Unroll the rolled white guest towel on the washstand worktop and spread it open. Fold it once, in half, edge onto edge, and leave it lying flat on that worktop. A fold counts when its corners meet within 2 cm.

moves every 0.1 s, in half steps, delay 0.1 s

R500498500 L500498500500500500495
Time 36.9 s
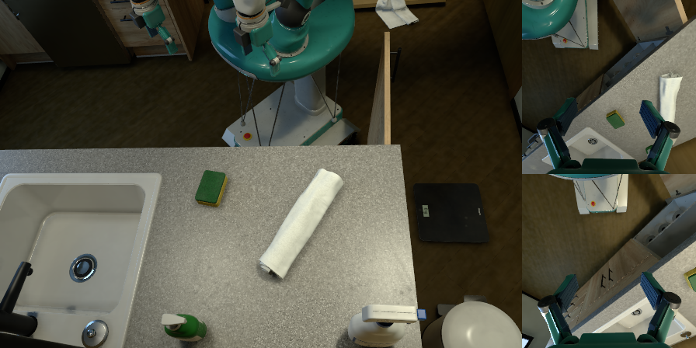C559 R402683467500600500565500424096e408622538 L475670424500600500565500424096e517614483

L502506490
L503516470498496502486
L504530448496494504500
L504544426494492504482
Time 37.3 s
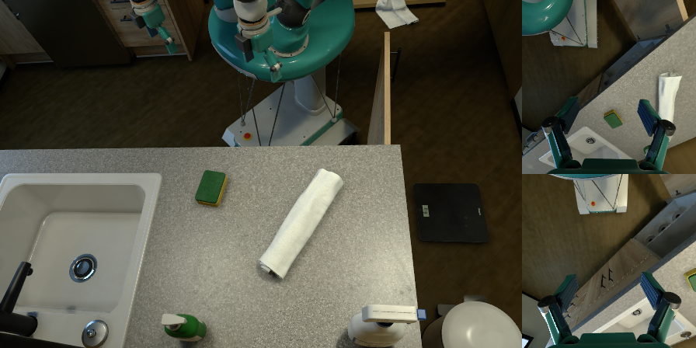C559 R402683467500600500565500424096e408622538 L475673420499600499566500425086e516614481

L505552416494490506500
L505554412494490506486
L507554412492490506500
L507552414492490506486
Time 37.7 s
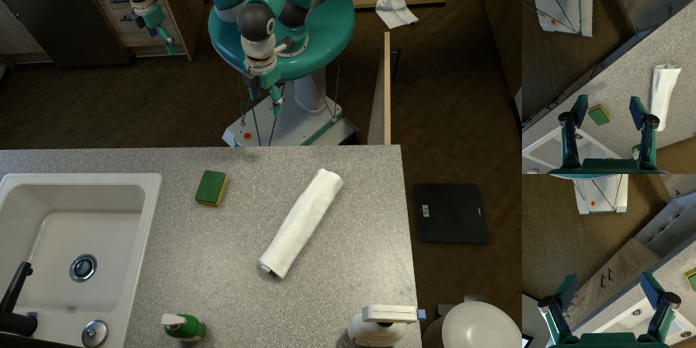C559 R402683467500600500565500424096e408622538 L476685402495600496571500430064e510616471

L507552414492490504500
L505554412492490504487
L505554412492490506500
L505552412492490506486
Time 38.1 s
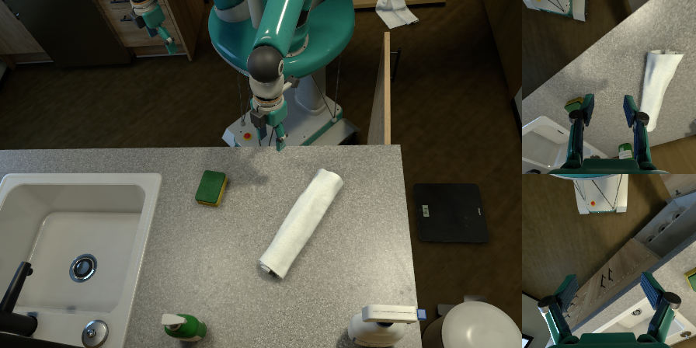C559 R402683467500600500565500424096e408622538 L478697382492599490577500436045e505623457

L507552412492490506500
L505552412492490506491
L504546424494492504500
L504534442494494504500
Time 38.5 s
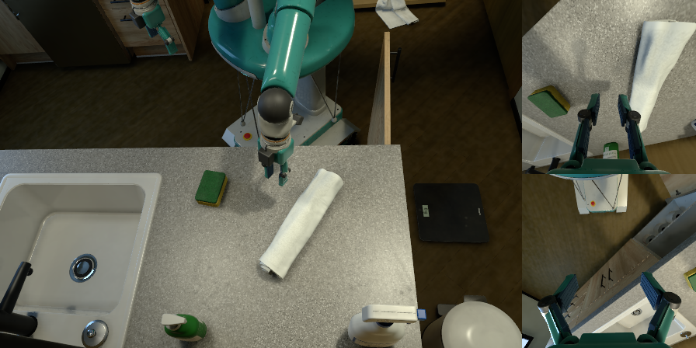C559 R402683467500600500565500424096e408622538 L479710363489598485581500441030e502634442

L501518466496496502500
L500504488
hold
hold
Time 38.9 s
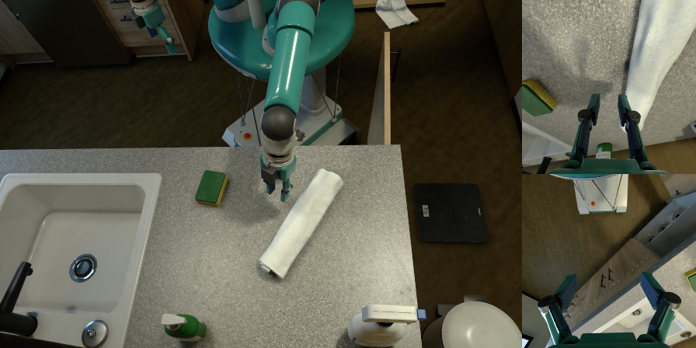C559 R402683467500600500565500424096e408622538 L479714357489598483582500443030e500641436

hold
hold
L502494500
hold
hold
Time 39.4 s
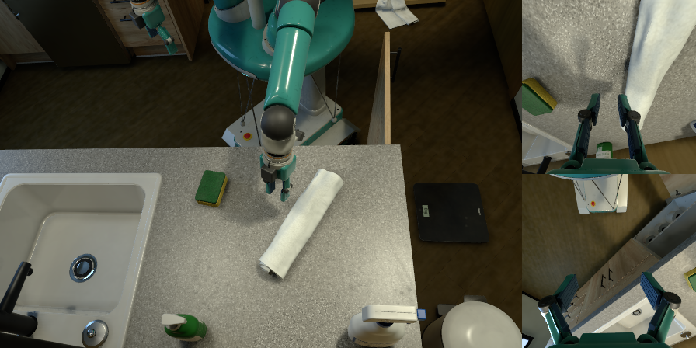C559 R402683467500600500565500424096e408622538 L479713357489598483582500443030e500640436

L500500500
L502516500
L504536498
L510556496
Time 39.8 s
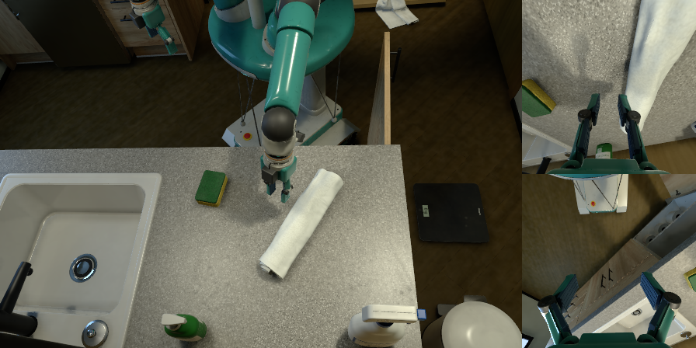C559 R402683467500600500565500424096e408622538 L479716357489598483582500443030e500641436

L516562491498500502500
L535536479494500504500
L553502468490500508500
L565482460486500510500
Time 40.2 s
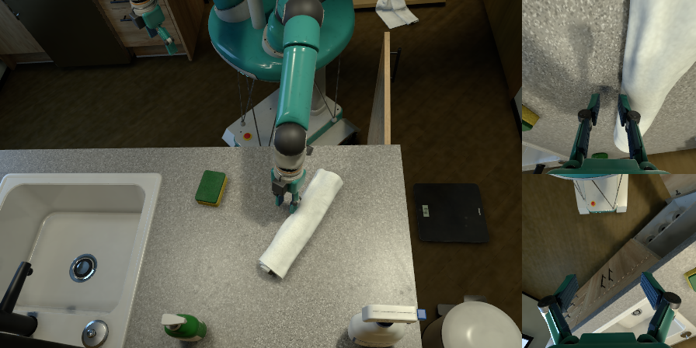C559 R401683467500600500565500424096e408622538 L485726353487597480582500443030e502645432

L572480454484500511500
L576490452482500513500
L576500452480500513500
L576504452478500513500
